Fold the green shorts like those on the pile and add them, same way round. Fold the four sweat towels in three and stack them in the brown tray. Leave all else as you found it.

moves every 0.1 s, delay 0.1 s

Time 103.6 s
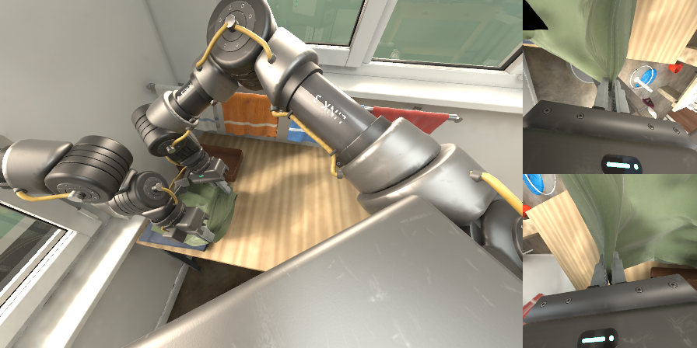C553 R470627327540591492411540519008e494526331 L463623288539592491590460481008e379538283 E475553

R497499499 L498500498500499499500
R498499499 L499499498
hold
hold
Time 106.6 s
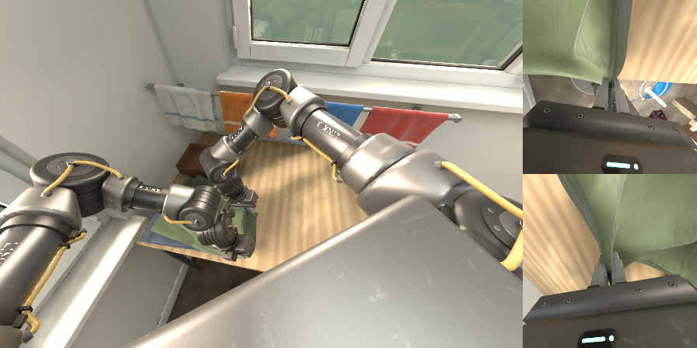C553 R489667327528596494406528519008e511558347 L485666287527596494594473480008e411573298 E475553

R506521500501500506500e524527508 L508522499501500506500e520525498
R505520500502500506500e522526506 L508521499501500506500e518530494
R504517500501500505500e518521504 L507519499501500505500e515529493
R503511500501500503500 L504512499e509519495
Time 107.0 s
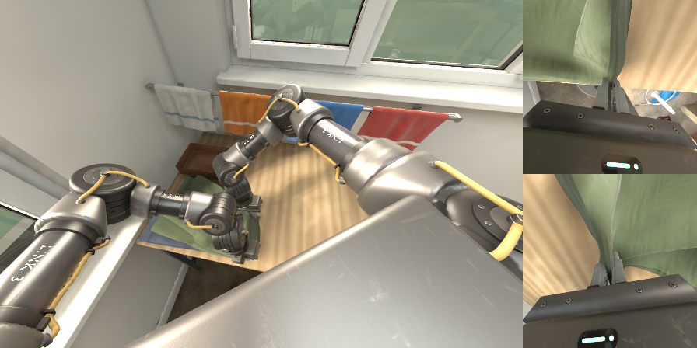C553 R491675327520598496404520520007e519568350 L489675287520598496596480480008e419582297 E475553

L501505499
hold
hold
hold
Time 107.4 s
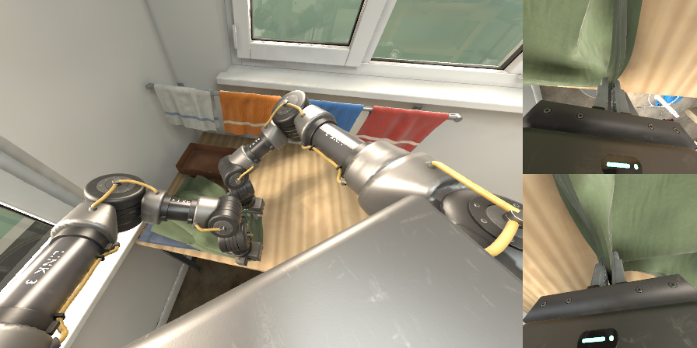C553 R491678327517598496404518520007e521571350 L490678287517598496596482480008e421587296 E475553

hold
L501500500
L502500500
R501500500
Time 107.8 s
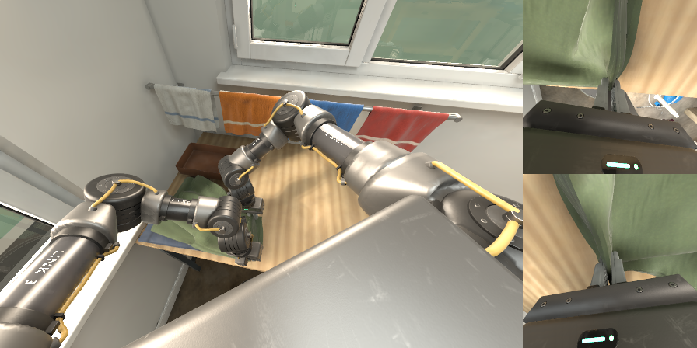C553 R491678327517598496404518520007e521571350 L490678287517598496596482480008e421587296 E475553

hold
hold
hold
hold
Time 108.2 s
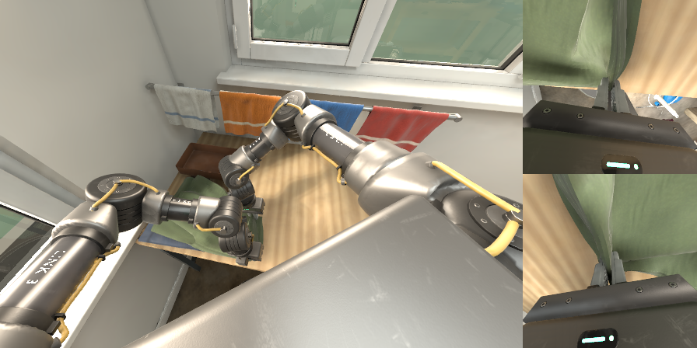C553 R492678327517598496404518520007e522571350 L490678287518598496596482480008e422587296 E475553

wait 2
R504501500 L505501499
R508502500 L509502498500499501500e509510497
R511503500500500501500 L512503498e511513496
R511503500500500501522 L512503498500500501517e510513496
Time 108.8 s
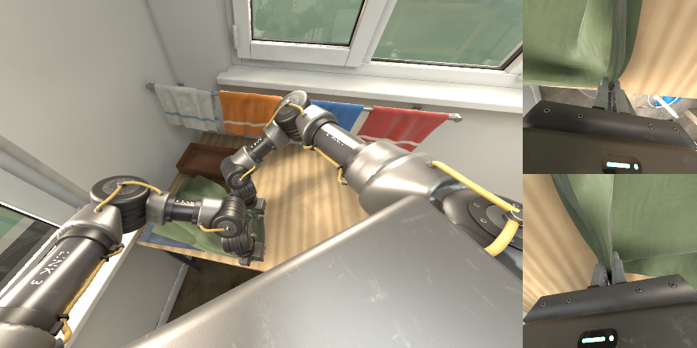C553 R494678327517598496404518520007e523571351 L492678287517598496597483481008e423588296 E475553

R508502499 L509503499
R504501499500500500540 L506501499500500500540
R504499499500500500540 L503500499
R506498499500500500540 L503498499500500500518
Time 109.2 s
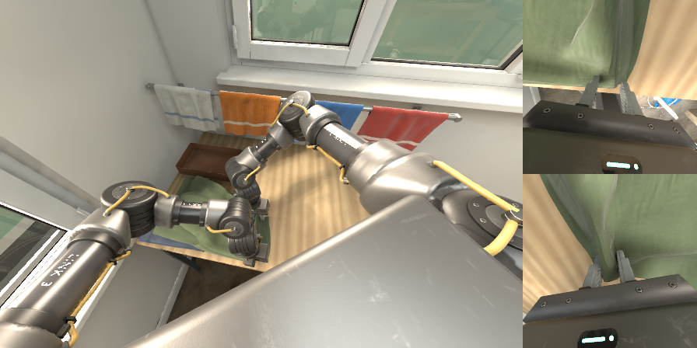C553 R496679327517599496403517520032e525572352 L495679286516599496597483480046e426592295 E475553

R507492498500500500540 L504492500
R508486498 L503485502
R506480499501500501500 L498474503501500501500
R505478500501500503500 L491466505501500503500
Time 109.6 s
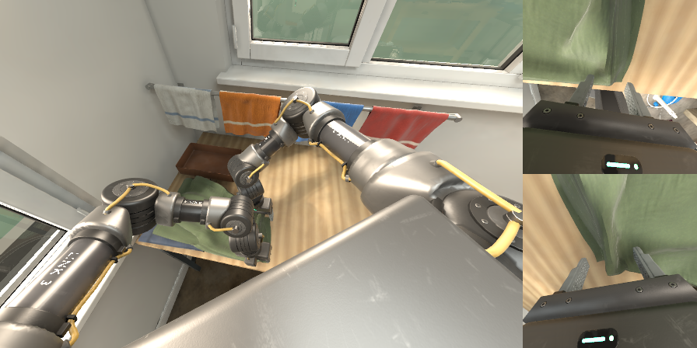C553 R499675326517599496403517520080e528570353 L496675286516599496597483480057e427590296 E475553

R504477500501500504500 L486462507501500504500e494477508
R505479500500500504500 L484464509500501504500e489496500
R504483500500500503500 L480470510501503504500e486492501
R503487500501500503500 L476476511501506503496e486472506
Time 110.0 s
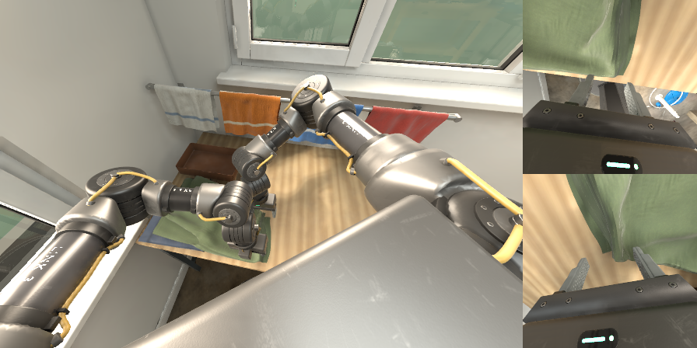C553 R501667326511599498403512520080e533564355 L491661289512599497597488479057e425583298 E475553

R502491500501500503500 L471481514502511503500e483453510
R502493500 L467484516501515503500e479450507
R502494500500500502500 L460486519501518503500e474447503
R502495500500500502500 L456487521501519502495e468457497
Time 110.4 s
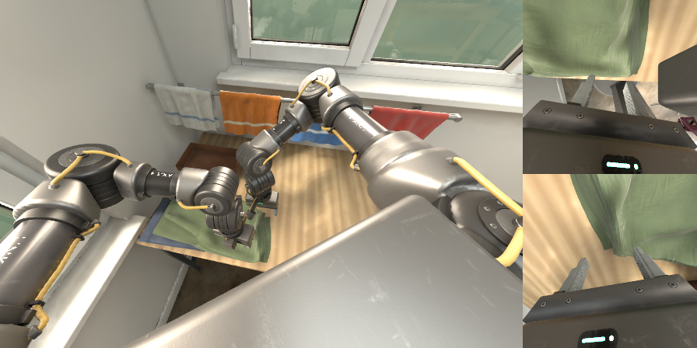C553 R502663326508600499402508520080e537560356 L480654295507600498593492464053e418569301 E475553

R502495500500500503500 L451487524501520502500e463469492
R501496500501500503500 L449489525501520502497e462478489
R501496500501500503500 L448491525502520502500
R501497500 L448492524502520502497
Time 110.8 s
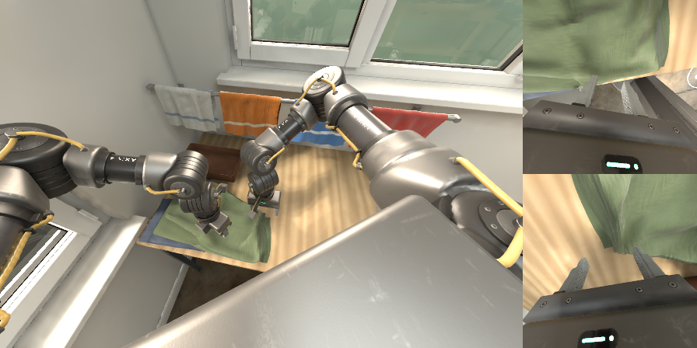C553 R503662326504600499402504520080e540559357 L461649304504600498580496441045e405556299 E475553

R501496500500500503500 L449493523502520503500
R500497500 L453495522501520503500
R501498500501500502500 L459497519501520502500
R501498500501500502500 L463498517501521502497
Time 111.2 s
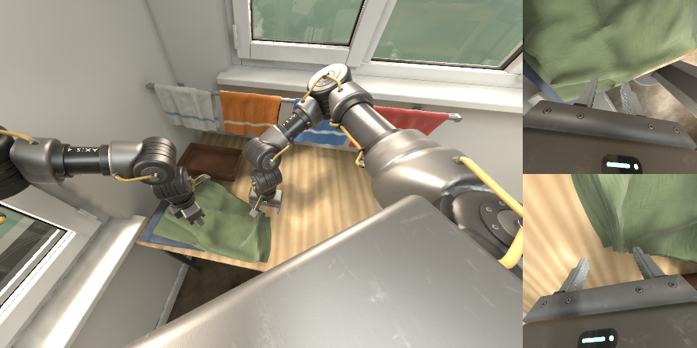C553 R503660326501600500402501520080e543558358 L442647313501600500562499421042e393550293 E475553

R501498500500500501500 L467500514501521501500e486491491
R500498500 L469500514501520501500e488491492
L472501513500519500500e490493493
R500499500 L473503511500519500500
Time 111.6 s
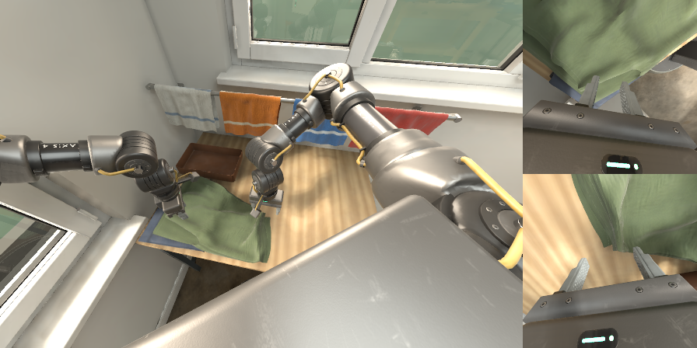C553 R503660326500600500402500520080e544558358 L429647319500600501538501407039e386546289 E475553

R500498500 L475503511500519500500
R501498500 L476503510500519500497
L478503510501518500500
L480504508501517500500
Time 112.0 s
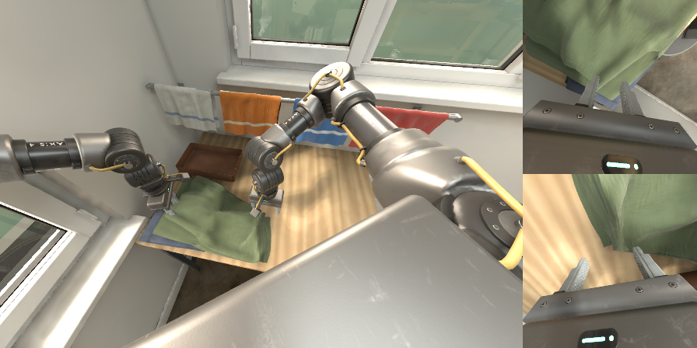C553 R503659326500600500402500520080e544558358 L419648324500600500513500401037e383545287 E475553

R500499500 L482505508500517500500
L484506507500516500500
L486507505500515500500
L488507504500514500500
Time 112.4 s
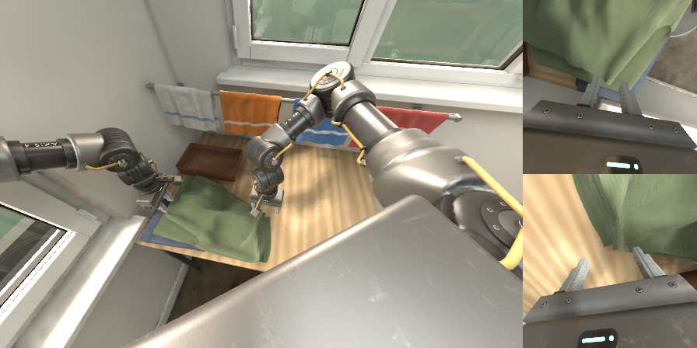C553 R503659326500600500402500520080e544557358 L412650327501600500490500400036e382545286 E475553

L492504503500509501500
L497502501
hold
hold
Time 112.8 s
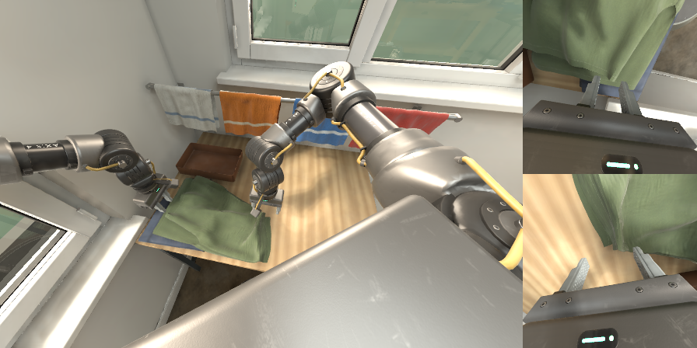C553 R503659326500600500402500520080e544557358 L409651327500600500480500402036e382546286 E475553

L498506499500503500500
L496512498500506500503
L495517496500508500500
L495519496500509500504e495517498
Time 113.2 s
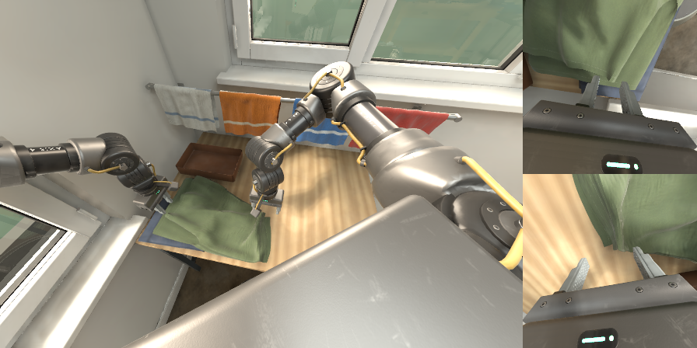C553 R503659326500600500402500520080e544557358 L408654327500600500475500403039e381547286 E475553

L495520496500510500500
L496521497500511500503
L496521498501511500500
L498522498501510500500e499518498
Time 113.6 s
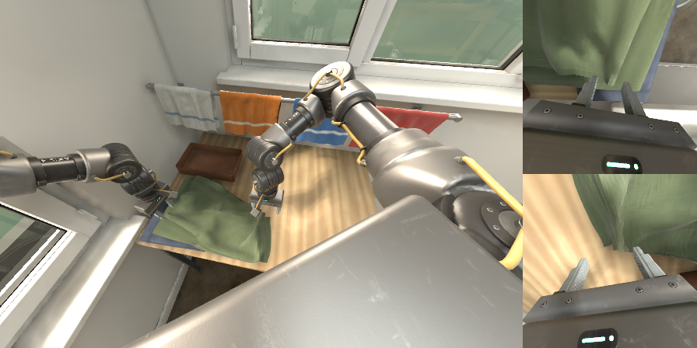C553 R503659326500600500402500520080e544557358 L407662326500600500462500408045e381553285 E475553

L498521498500508500500e499522498
L498521497500506500500
L498519498500504500500
L499516499
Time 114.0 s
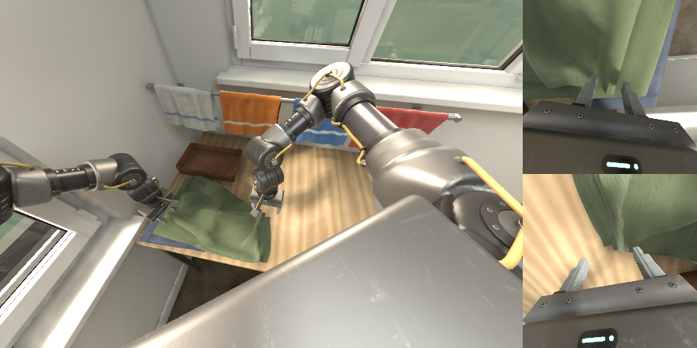C553 R503659326500600500402500520080e544558358 L406671325500600500452500412045e380561285 E475553

L500510500500501500500
hold
L500503499500501500490
R500500500
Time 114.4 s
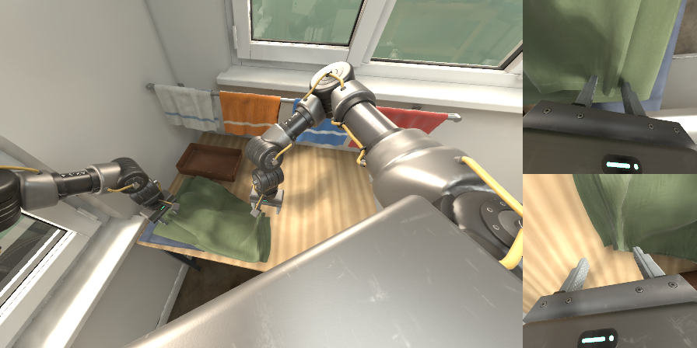C553 R503659326500600500402500520080e544558358 L405674325500600501451501413044e381564285 E475553

hold
L500502498499500500497
hold
hold
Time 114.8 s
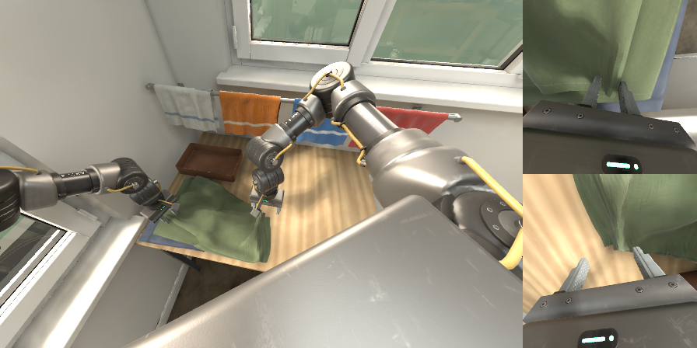C553 R503659326500600500402500520080e544558358 L406674325501600501450501413032e380564285 E475553

L499502498499500500490
hold
hold
hold
L499502498499499501490
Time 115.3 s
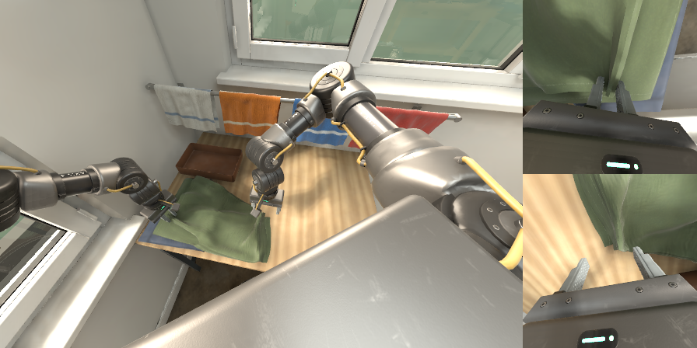C553 R503659326500600500402500520080e544557358 L406674325501600501450501413023e380564285 E475553

hold
L500503499500500500497
hold
hold
